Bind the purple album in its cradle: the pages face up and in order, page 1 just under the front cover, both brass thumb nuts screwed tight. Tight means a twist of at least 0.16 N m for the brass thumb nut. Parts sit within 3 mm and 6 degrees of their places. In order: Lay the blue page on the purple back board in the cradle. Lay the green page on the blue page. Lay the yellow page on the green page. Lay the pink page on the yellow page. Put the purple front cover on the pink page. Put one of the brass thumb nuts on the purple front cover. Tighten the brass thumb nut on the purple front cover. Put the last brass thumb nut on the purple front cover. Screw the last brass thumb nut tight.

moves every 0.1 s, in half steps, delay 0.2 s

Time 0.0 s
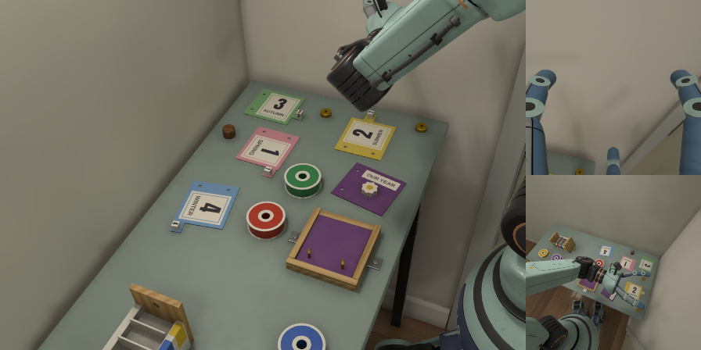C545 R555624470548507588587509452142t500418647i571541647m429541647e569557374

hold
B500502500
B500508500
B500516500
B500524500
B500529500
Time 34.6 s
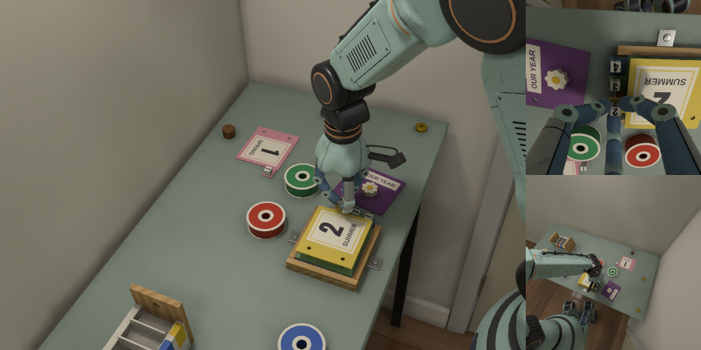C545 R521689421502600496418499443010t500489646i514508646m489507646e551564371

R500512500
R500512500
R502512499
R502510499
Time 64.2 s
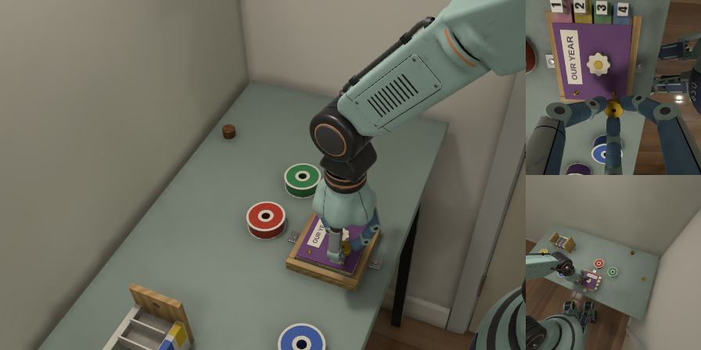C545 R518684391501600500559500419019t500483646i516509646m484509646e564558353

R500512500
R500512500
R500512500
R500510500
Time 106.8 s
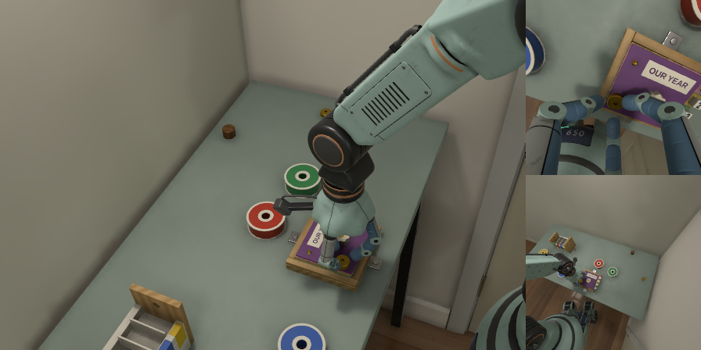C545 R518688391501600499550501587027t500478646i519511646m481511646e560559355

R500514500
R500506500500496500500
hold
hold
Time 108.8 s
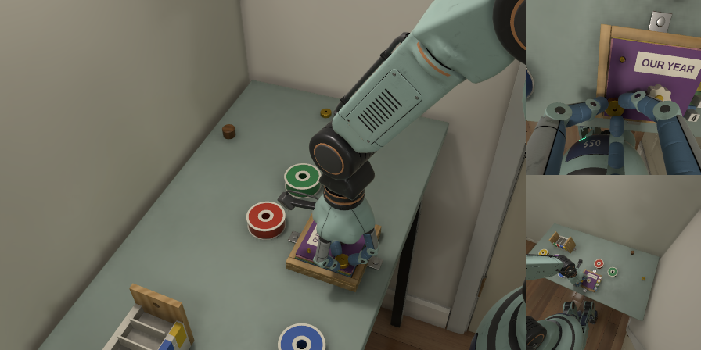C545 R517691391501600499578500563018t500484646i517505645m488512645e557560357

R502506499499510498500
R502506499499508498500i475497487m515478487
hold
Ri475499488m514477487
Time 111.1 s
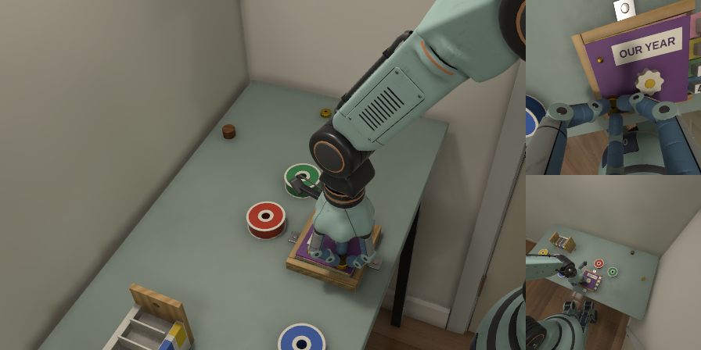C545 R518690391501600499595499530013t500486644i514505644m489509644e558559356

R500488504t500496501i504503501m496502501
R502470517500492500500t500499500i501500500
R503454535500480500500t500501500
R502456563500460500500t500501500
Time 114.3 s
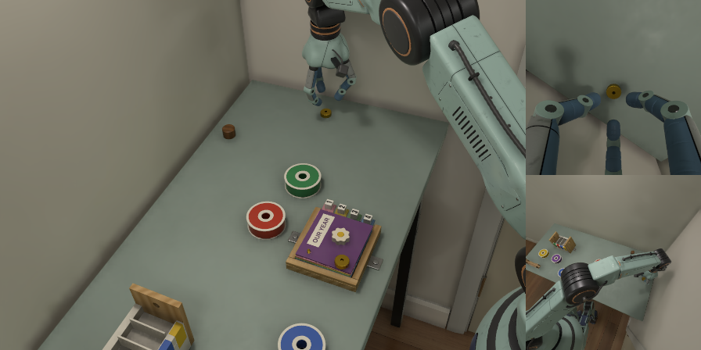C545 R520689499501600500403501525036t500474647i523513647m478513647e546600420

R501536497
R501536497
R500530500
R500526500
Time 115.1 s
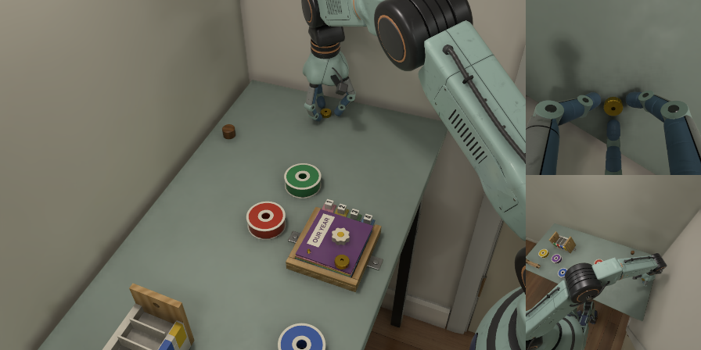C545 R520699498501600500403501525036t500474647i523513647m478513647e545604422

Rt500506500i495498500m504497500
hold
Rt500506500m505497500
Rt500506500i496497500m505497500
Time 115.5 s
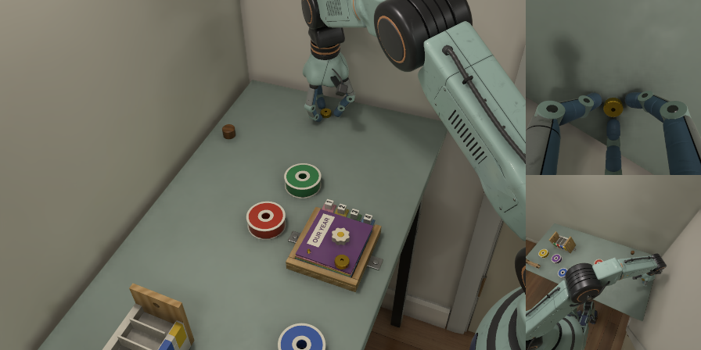C545 R520700499501600500403501525032t500477647i521512647m479512647e545604422

Rt500506500i496497500m505497500
Rt500506500i496497500m505497500
Rt500503498i497498498m503498498
Rt500505497i493496496m508496496
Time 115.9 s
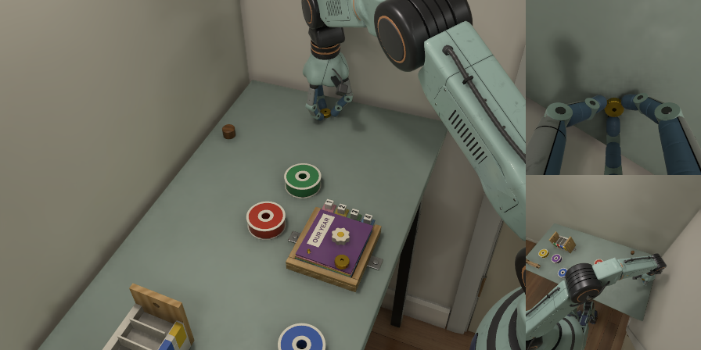C545 R520699499501600500403501525022t500483648i517510647m483510648e545604422

R500502500t500508495i489494494m511494494
R500492500t500508496i490494495
R499476498
R500454496t500507497
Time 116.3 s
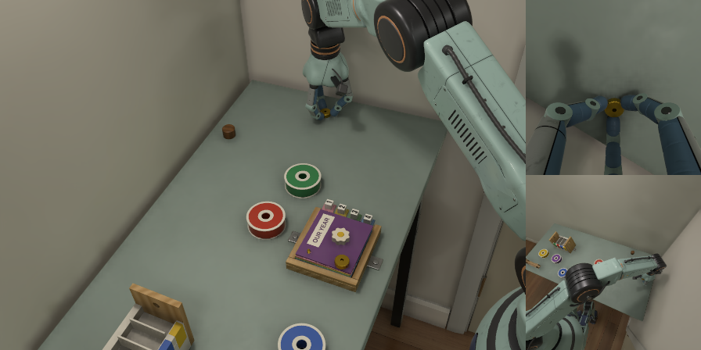C545 R520699499501600500403501525020t500483646i516510646m484509647e545604422

R499436487500496500500
R493422463500476500500
R490422437500456500500
R488444420500444500500
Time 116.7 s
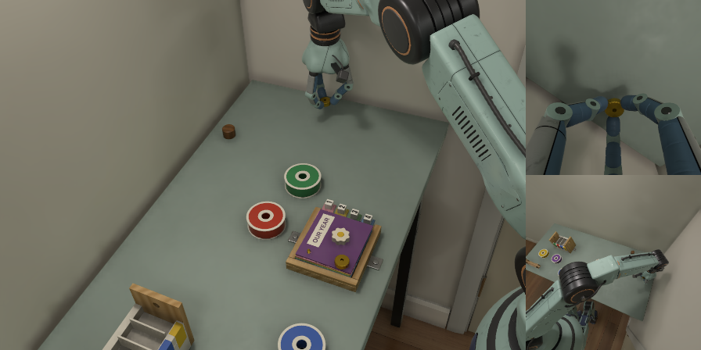C545 R520689496501600500402501522020t500483646i516510646m484509647e546599419

R487470409497436499500
R485488406497432499500
R486498407499434498500
R487500409499436498500
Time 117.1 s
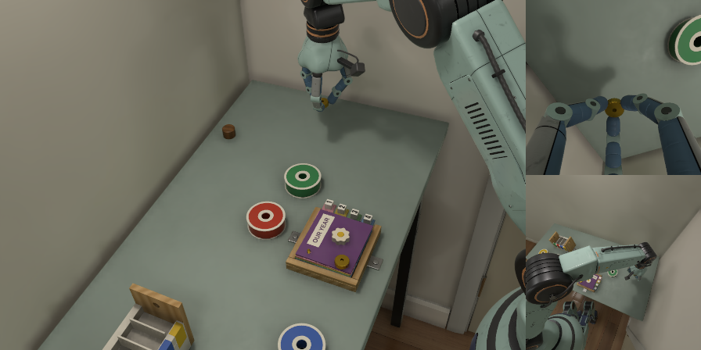C545 R516678476500600500404500472020t500483646i516510646m484509647e546581401

R488500406498434501500
R488500406498434501500
R488498408499434498500
R487498409499434498500
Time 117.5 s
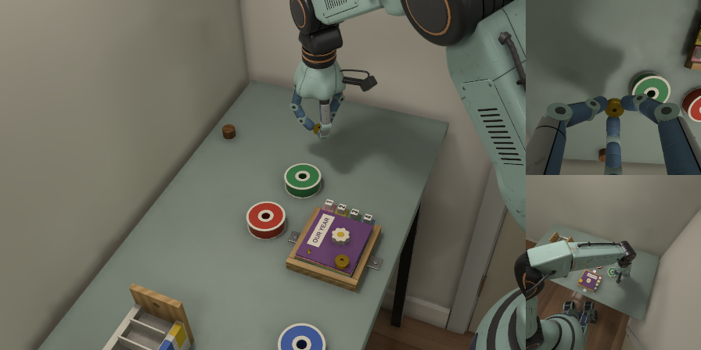C545 R513678455500600500429500429020t500483646i516510646m484509647e546572387

R486500407498434501500
R486500407498434501500
R487498409500434500500
R487498409499434498500
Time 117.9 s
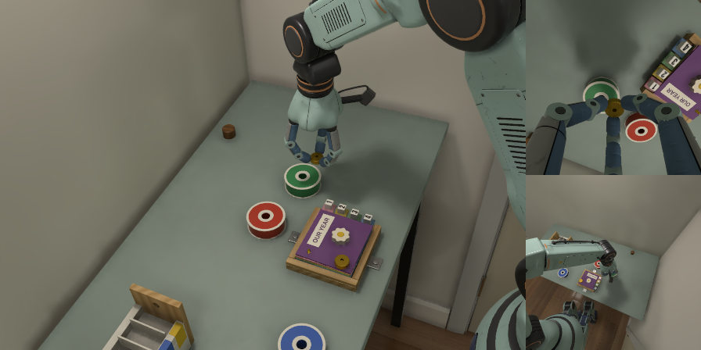C545 R511678438500600500466500406020t500483646i516510646m484509647e548567378

R488500406497436499500
R487502409498436501500
R487502409498436501500
R488504420498442501500
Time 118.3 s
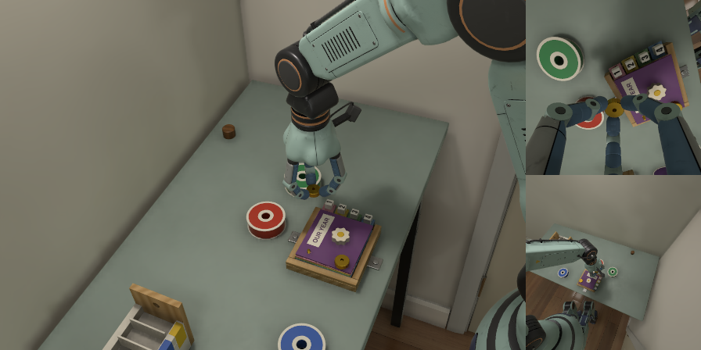C545 R507678415501600500522500402020t500483646i516510646m484509647e553562364

R490506432498452501500
R494512451499466498500
R494514469500476500500
R496512484498488501500
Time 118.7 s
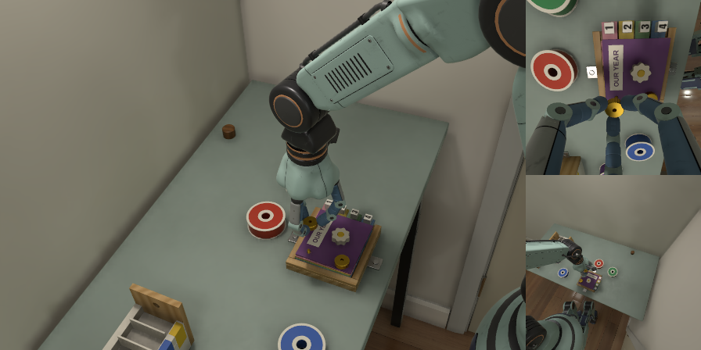C545 R505679401501600500554500416020t500483646i516510646m484509647e556560359

hold
R500500500
hold
Rt500506497m511495494
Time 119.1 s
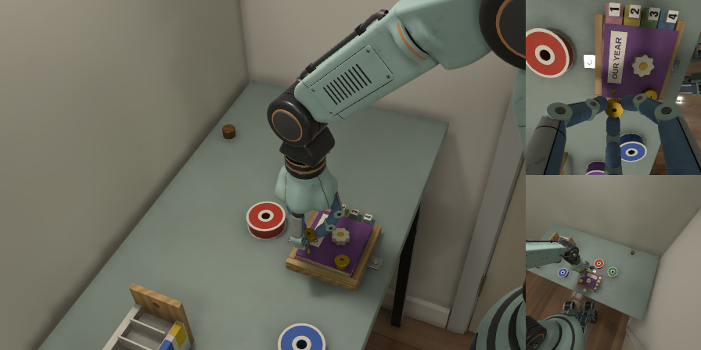C545 R504681398501600500560499420020t500483646i516510646m484509647e555560358

R500504500
R501510502
R499512503
R498510501i490495495m510496496
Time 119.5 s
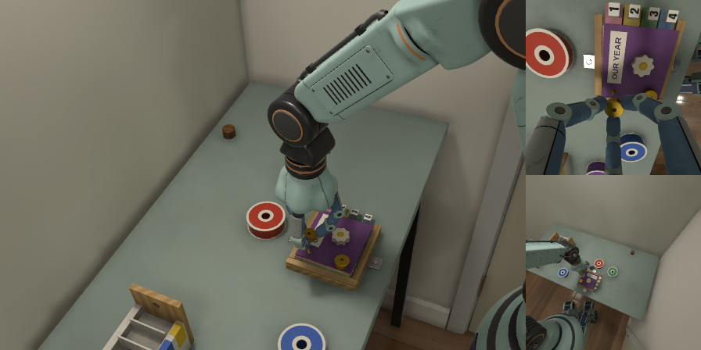C545 R504682398501600500560499420020t500483646i517509646m485509646e555561359

R500510500
R500512500
R500512500
R500512500
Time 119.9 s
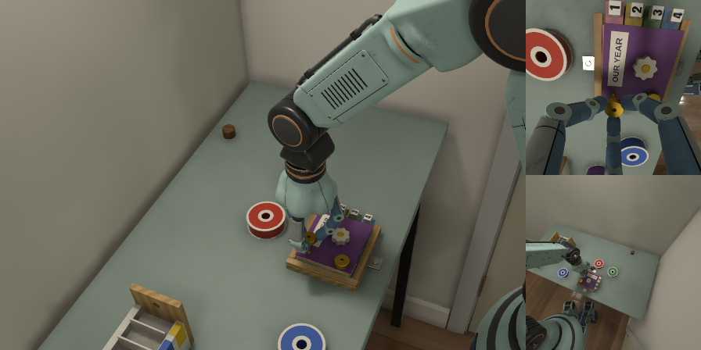C545 R504685398501600500560499420020t500483646i516509646m485509646e553561360

R500512500
R500510500
R500510500
R500510500m510494495
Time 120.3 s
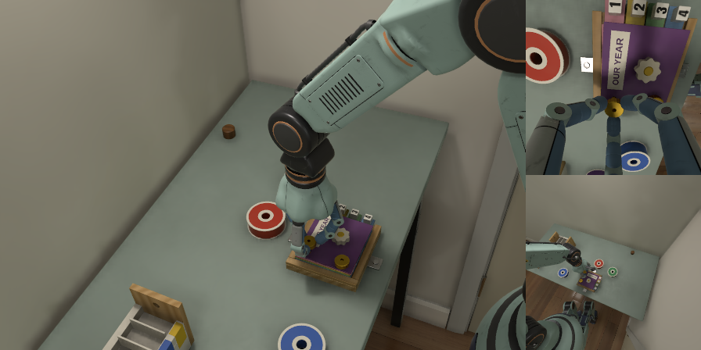C545 R504687398501600500560499420020t500483646i516509646m485509646e551562361

R500510500
R500508500
R500506500
R500506500
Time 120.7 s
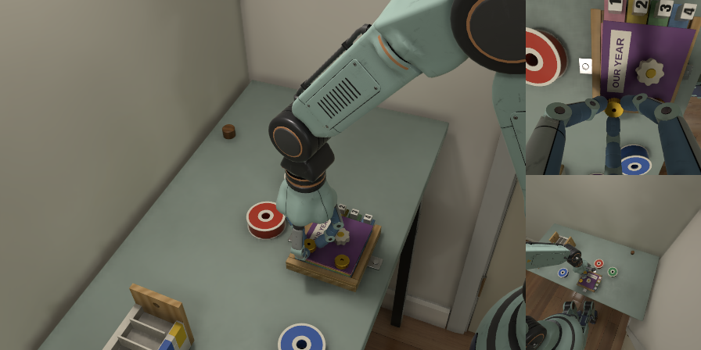C545 R504689398501600500560499420020t500483646i516509646m484509646e550563362

R500506500
R500500500
hold
hold
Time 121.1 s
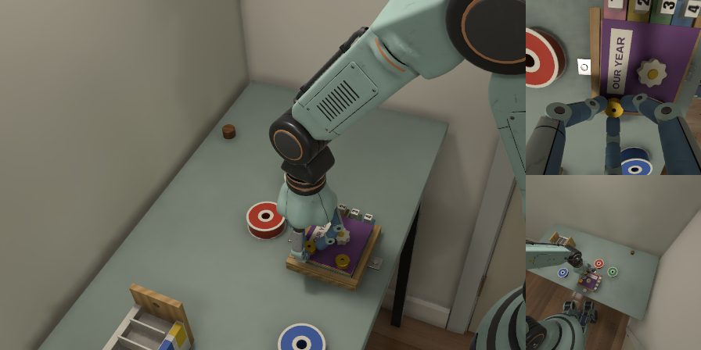C545 R504690398501600500560499420020t500483646i516509646m484509646e550563362

hold
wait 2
R500498500500504500500
R502500499500510500500t500508497i490494495m511495494
R502500499500518500500
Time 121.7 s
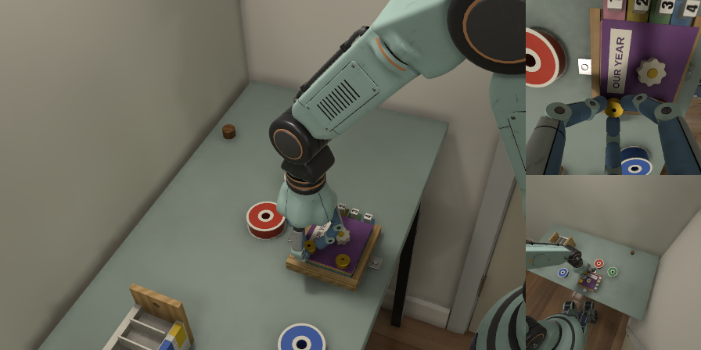C545 R504690398501600500559499419020t500483646i516509646m484509646e550563362

R499500498500532500500m512494494
R499500498500562500500m511494495
R500500500500592500500
R500500500500604500500
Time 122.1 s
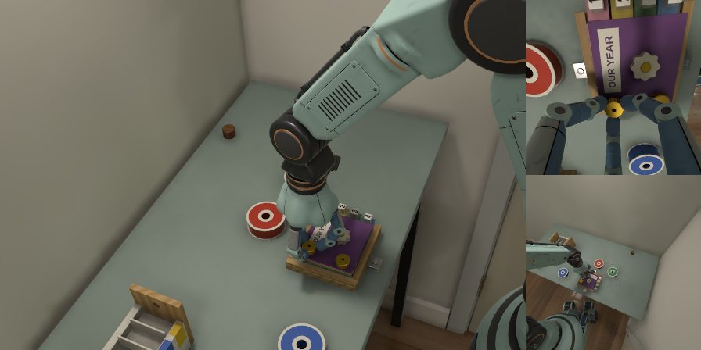C545 R504690398501600500534500406020t500483646i516509646m484509646e550563362

R500500500499606498500
R500500500499606498500
R500500500500608500500
R500500500500608500500
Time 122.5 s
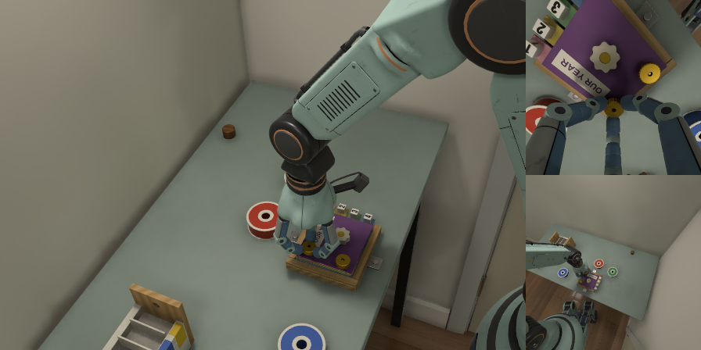C545 R504690398501600500466500406020t500483646i516509646m484509646e550563362

R500500500500606500500
R500500500500608500500
R500500500500608500500
R500500500500606500500
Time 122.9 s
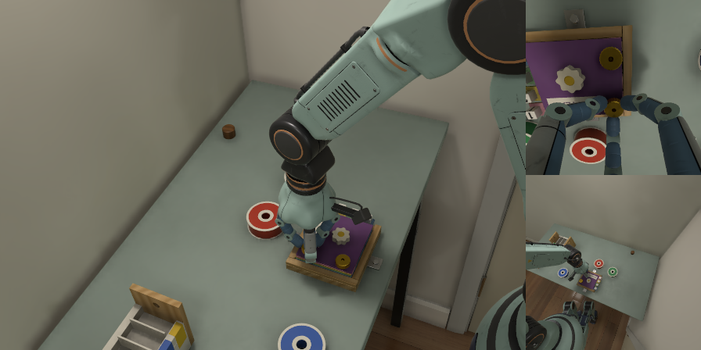C545 R504690398501600500408501460020t500483646i516509646m484509646e550563362

R500500500500608500500
R500500500500608500500
R500500500500606500500
R500500500500606500500
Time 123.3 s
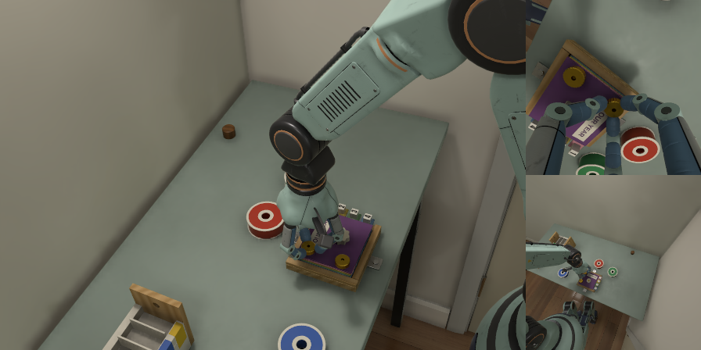C545 R504690398501600500412501548020t500483646i516509646m484509646e550563362

R500500500500606500500
R500500500500606500500
R500500500500608500500
R500500500500608500500
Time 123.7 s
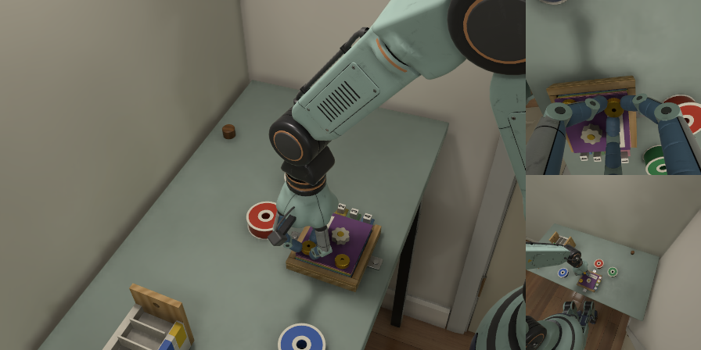C545 R504690398501600500464500593020t500483646i516509646m484509646e550563362

R500500500500608500500
R500500500500608500500
R500500500500608500500
R500500500500606500500
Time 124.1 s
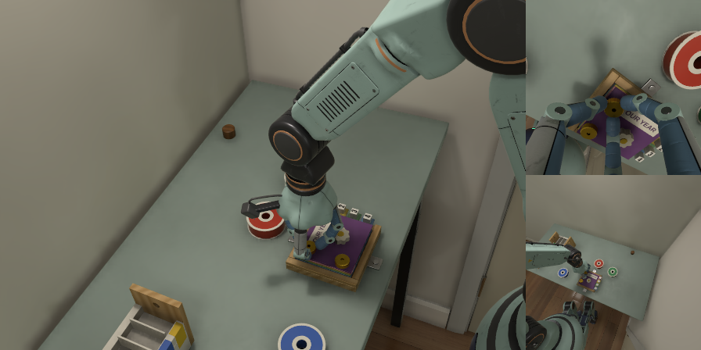C545 R504690398501600500552500585020t500483646i516509646m484509646e550563362

R500500500500608500500
R500500500500608500500
R500500500500606500500
R500500500502606499500
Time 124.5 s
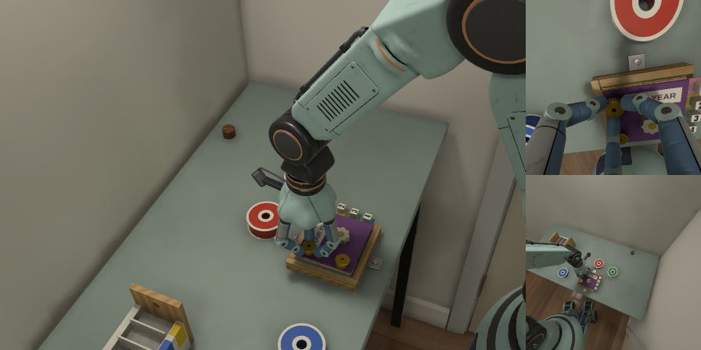C545 R504690398501600499598499521020t500483646i516509646m484509646e550563362

R500500500502600499500
R500500500500562500500
R500500500500520500500
R500500500500504500500
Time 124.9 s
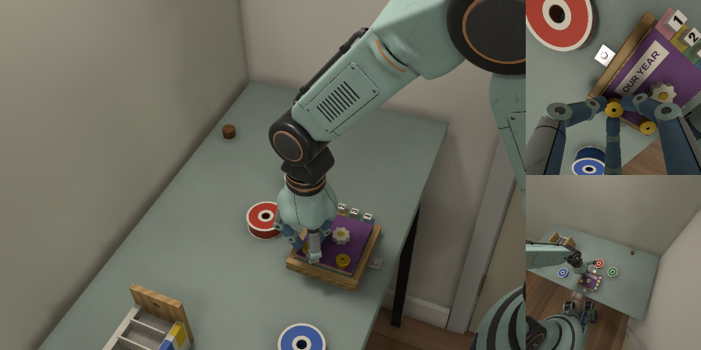C545 R504690398501600500590499457020t500483646i516509646m484509646e550563362

hold
Rt500506497i492495496m509496496
R500500500500496500500t500502499i497498499m503499499
R500500500500490500500t500499500i501501500m499500500
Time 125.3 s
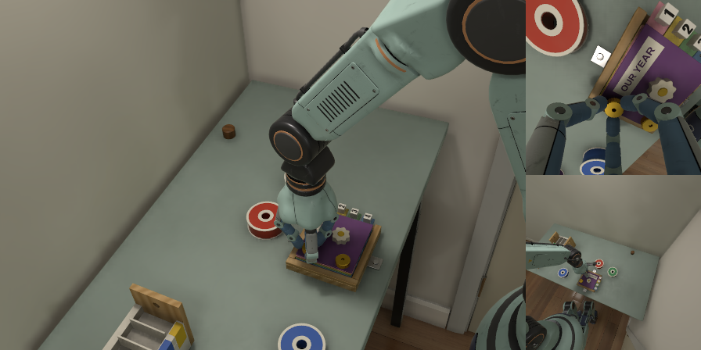C545 R504690398501600500589499455020t500483646i516509646m484509646e550563362

R500500500500480500500t500497500i503502500m497502500
R500500500500466500500t500496500i504502500m496502500
R500500500500436500500
R500500500500408500500t500497500i501501500
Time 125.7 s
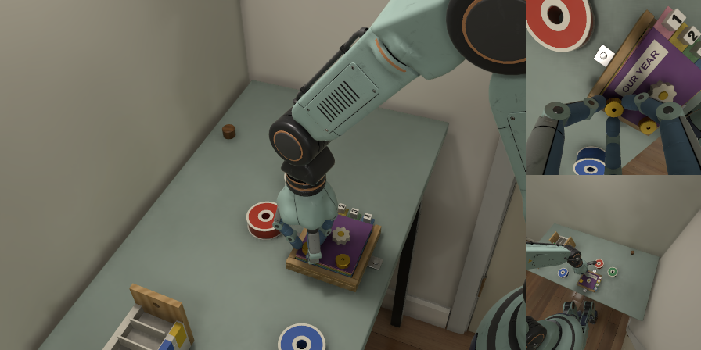C545 R504690398501600500595499469026t500480647i519511646m481510646e550563362

R500500500500396500500t500498500m499501500
R500500500500394500500
R500500500500392500500t500499500i501500500
R500500500500392500500
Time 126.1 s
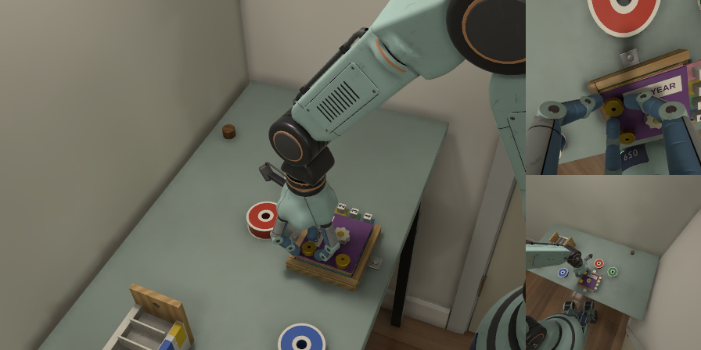C545 R504690398501600500591499542031t500477647i520512646m479511646e550563362

R500500500500392500500
R500500500500392500500
R500500500500394500500
R500500500500394500500
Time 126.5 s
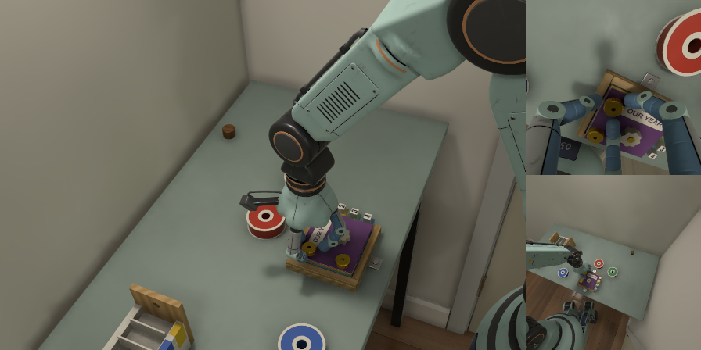C545 R504690398501600500532499595032t500476647i521512646m479512646e550563362

R500500500500392500500
R500500500500392500500
R500500500499394498500
R500500500499392498500
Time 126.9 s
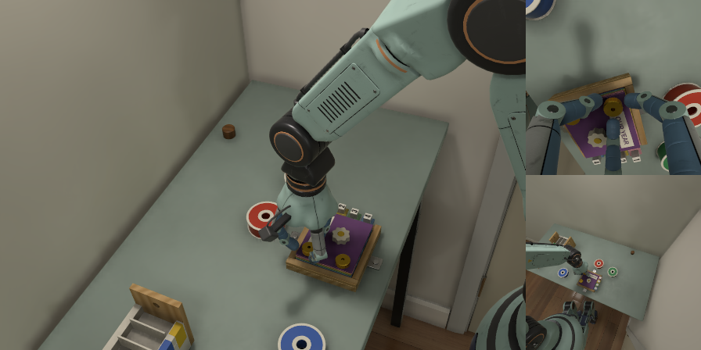C545 R504690398501600500454500589032t500476647i521512646m479512646e550563362

R500500500500392500500
R500500500500394500500
R500500500500394500500
R500500500500392500500
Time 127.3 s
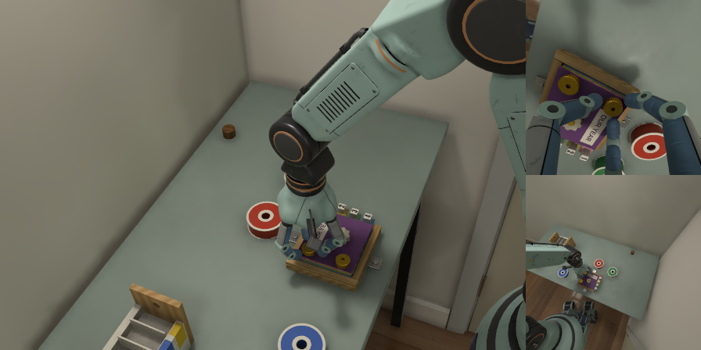C545 R504690398501600500404501527032t500476647i521512646m479512646e550563362

R500500500500392500500
R500500500500392500500
R500500500500394500500
R500500500500394500500
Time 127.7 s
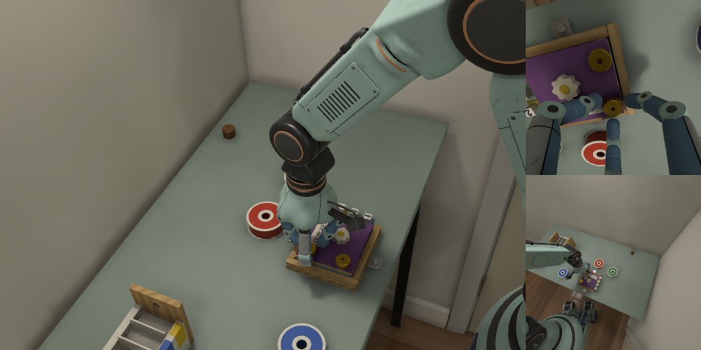C545 R504690398501600500409501458032t500476647i521512646m479512646e550563362

R500500500500392500500
R500500500500392500500
R500500500500394500500
R500500500500392500500
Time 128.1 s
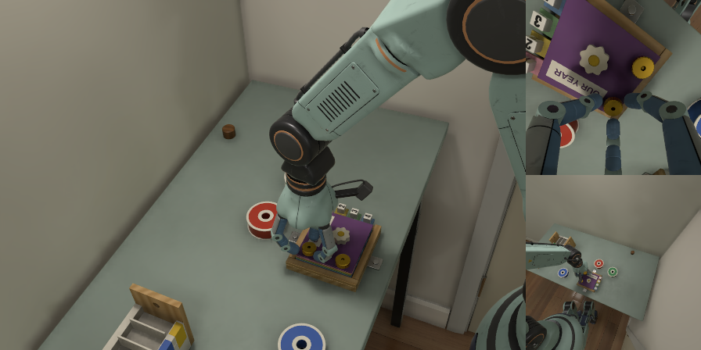C545 R504690398501600500478500403032t500476647i521512646m479512646e550563362

R500500500500392500500
R500500500500398500500
R500500500500438500500
R500500500500478500500
